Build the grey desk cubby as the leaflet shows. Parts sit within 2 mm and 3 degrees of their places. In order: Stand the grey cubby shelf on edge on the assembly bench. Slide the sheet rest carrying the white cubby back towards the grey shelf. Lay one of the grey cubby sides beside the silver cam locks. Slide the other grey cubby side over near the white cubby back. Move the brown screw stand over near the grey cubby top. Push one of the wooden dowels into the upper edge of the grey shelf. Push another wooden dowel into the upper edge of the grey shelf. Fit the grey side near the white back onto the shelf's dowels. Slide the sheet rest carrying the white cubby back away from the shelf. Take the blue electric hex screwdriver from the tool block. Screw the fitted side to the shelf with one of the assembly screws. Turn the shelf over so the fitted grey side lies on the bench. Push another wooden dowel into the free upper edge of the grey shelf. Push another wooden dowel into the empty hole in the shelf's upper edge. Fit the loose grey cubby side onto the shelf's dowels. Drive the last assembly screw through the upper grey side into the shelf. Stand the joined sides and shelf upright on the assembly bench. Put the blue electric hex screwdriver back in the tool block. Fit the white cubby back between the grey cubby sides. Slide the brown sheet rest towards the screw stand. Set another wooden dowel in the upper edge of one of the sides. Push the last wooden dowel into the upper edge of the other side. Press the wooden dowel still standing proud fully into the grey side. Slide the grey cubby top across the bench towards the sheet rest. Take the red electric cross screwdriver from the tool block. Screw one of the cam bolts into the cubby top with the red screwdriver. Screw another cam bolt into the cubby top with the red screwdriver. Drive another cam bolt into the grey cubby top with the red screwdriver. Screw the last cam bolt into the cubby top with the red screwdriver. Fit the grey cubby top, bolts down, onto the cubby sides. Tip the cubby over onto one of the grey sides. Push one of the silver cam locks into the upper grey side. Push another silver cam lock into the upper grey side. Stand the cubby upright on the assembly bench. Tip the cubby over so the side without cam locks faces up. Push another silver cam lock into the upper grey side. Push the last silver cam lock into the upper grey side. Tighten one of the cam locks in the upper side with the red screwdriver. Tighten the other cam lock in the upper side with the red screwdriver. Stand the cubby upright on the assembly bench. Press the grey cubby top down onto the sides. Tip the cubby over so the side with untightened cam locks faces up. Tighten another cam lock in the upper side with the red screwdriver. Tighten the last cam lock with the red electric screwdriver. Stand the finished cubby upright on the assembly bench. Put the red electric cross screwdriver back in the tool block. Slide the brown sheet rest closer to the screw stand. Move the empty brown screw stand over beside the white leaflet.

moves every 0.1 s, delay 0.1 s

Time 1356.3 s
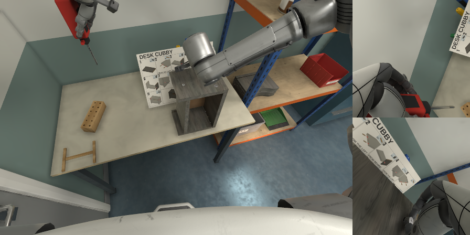C556 R536617386546588506499493600002t518538622i519564624m507548570r489545561e589530335 L427569377447585495505498400036t514476634i524424636m506424635r489425631e394492299 E495556

R500499498501500499500t499504499 Lt512449476
Rt499504499 Lt512449476
R500499499501500499500t499505499 Lt512449476
R500499499501500499500t499505499 Lt512449476
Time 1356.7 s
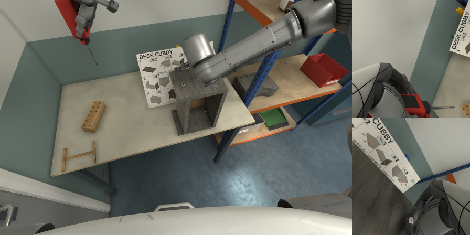C556 R536617386547588507499493600002t518538622i519564624m507548570r489545561e589531336 L427569377447585495505498400036t514476634i524424636m506424635r489425631e394492299 E495556

R500500498t499505499 Lt512449476
Rt499504498 Lt512449476
Rt499504498 Lt512449476
Rt499504498 Lt512449476
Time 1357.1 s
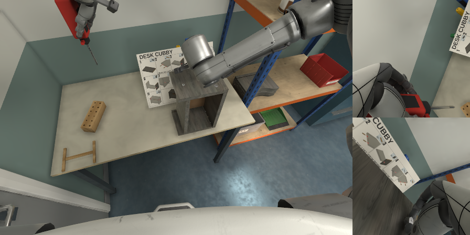C556 R536617386548587507499492600002t518538622i519564624m507548570r489545561e588531336 L427569377447585495505498400036t514476634i524424636m506424635r489425631e394492299 E495556

R501500499500500501500t499505499 Lt512449476
Rt499505499 Lt512449476
Rt499504499 Lt512449476
Rt499504499 Lt512449476
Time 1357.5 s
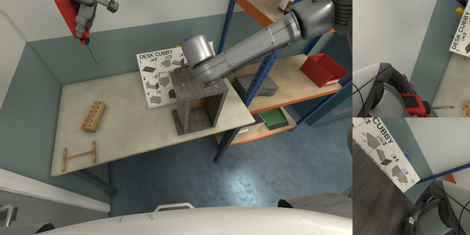C556 R536618386547588507499492600002t518538622i519564624m507548570r489545561e589531336 L427569377447585495505498400036t514476634i524424636m506424635r489425631e394492299 E495556

Rt499504499 Lt512449476
Rt498505499 Lt512449476
Rt499505498 Lt512449476
Rt498505498 Lt512449476
R499499499t498505498 Lt512449476
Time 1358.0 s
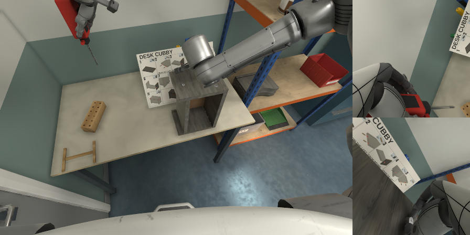C556 R536618386547588507499492600002t518538622i519564624m507548570r489545561e589531336 L427569377447585495505498400036t514476634i524424636m506424635r489425631e394492299 E495556

Rt498504499 Lt512449476
Rt498504499 Lt512449476
R500499498t498504499 Lt512449476
Rt498504499 Lt512449476
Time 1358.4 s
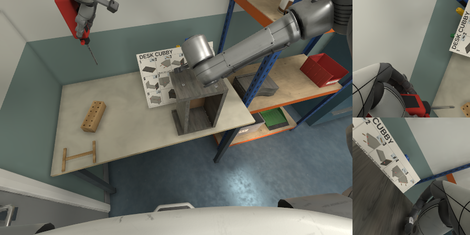C556 R535618386547588507499492600002t518538622i519564624m507548570r489545561e588531336 L427569377447585495505498400036t514476634i524424636m506424635r489425631e394492299 E495556

R500499498499500501500t498504498 Lt512449476
Rt498504498 Lt512449476
Rt498504498 Lt512449476
Rt498505499 Lt512449476
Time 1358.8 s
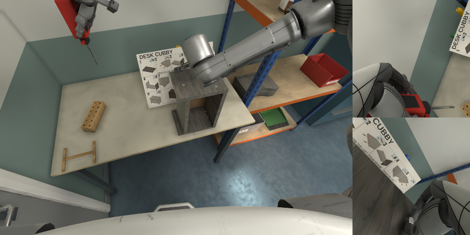C556 R535618386546588506499493600002t518538622i519564624m507548570r489545561e589531336 L427569377447585495505498400036t514476634i524424636m506424635r489425631e394492299 E495556

R501499499t498505499 Lt512449476
Rt498505499e496499501 Lt512449476
Rt498505499 Lt512449476
Rt498504499 Lt512449476
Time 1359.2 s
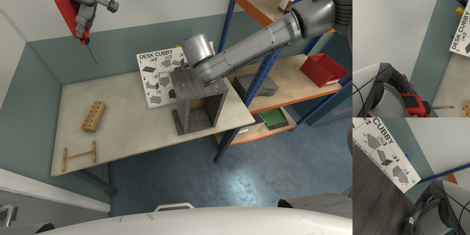C556 R536618386546588506499493600002t518538622i519564624m507548570r489545561e589531336 L427569377447585495505498400036t514476634i524424636m506424635r489425631e394492299 E495556

Rt498505498 Lt512449476
Rt498505498 Lt512449476
R501499499t498505498 Lt512449476
R502499499501500499500t498504499 Lt512449476
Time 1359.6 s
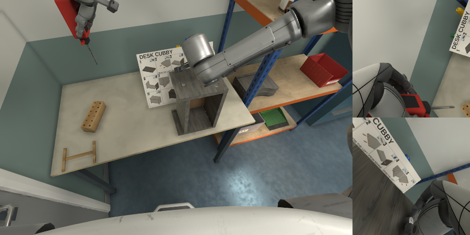C556 R535618386547588506499493600002t518538622i519564624m507548570r489545561e588530336 L427569377447585495505498400036t514476634i524424636m506424635r489425631e394492299 E495556

Rt498504499 Lt512449476
Rt498504499 Lt512449476
Rt498504499 Lt512449476
R501500499t498505499 Lt512449476
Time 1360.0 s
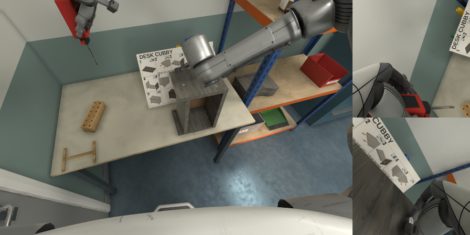C556 R536618386547588507499492600002t518538622i519564624m507548570r489545561e588530336 L427569377447585495505498400036t514476634i524424636m506424635r489425631e394492299 E495556

Rt498505498 Lt512449476
Rt498505498 Lt512449476
R500500498t498505498 Lt512449476
Rt498504499 Lt512449476
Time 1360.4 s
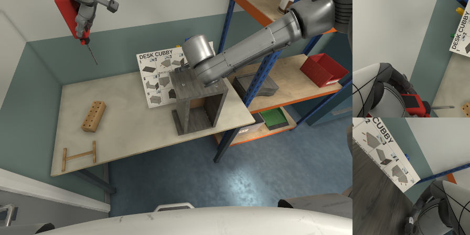C556 R536618386547588507499492600002t518538622i519564624m507548570r489545561e588530336 L427569377447585495505498400036t514476634i524424636m506424635r489425631e394492299 E495556

R500500499t498504499 Lt512449476
Rt498504499 Lt512449476
Rt498504499 Lt512449476
Rt498504499 Lt512449476
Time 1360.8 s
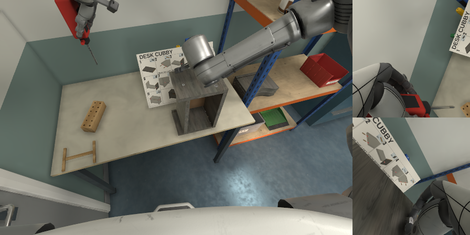C556 R536618386547588507499492600002t518538622i519564624m507548570r489545561e588531336 L427569377447585495505498400036t514476634i524424636m506424635r489425631e394492299 E495556

Rt498504499 Lt512449476
Rt498504499 Lt512449476
R501500499499500501500t498504499 Lt512449476
R501500499498500502500t498504499i501495498 Lt512449476
R501500499498500502500t498504499 Lt512449476
R501500499498500502500t498505499 Lt512449476
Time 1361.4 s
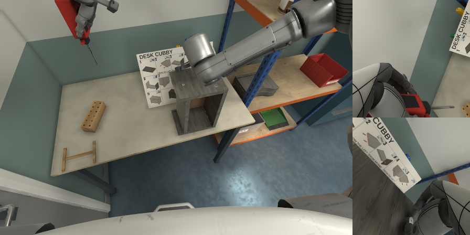C556 R536618386546589506499494600002t518538622i519564623m507548570r489545561e589530336 L427569377447585495505498400036t514476634i524424636m506424635r489425631e394492299 E495556

R501500499497500502500t498505499 Lt512449476
R501500499497500502500t498505499 Lt512449476
R501500499497500502500t498504499 Lt512449476
R501501499497500502500t498505498 Lt512449476
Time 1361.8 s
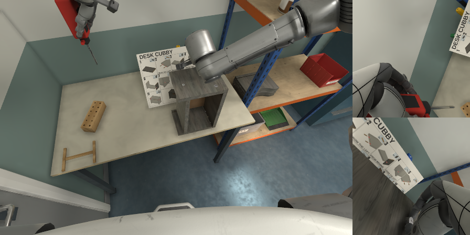C556 R536618386543590502500498600002t518538622i519564623m507548570r489545561e590530335 L427569377447585495505498400036t514476634i524424636m506424635r489425631e394492299 E495556

R501501499497500502500t498505498 Lt512449476
Rt498505499 Lt512449476
Rt498505499 Lt512449476
Rt498505499 Lt512449476
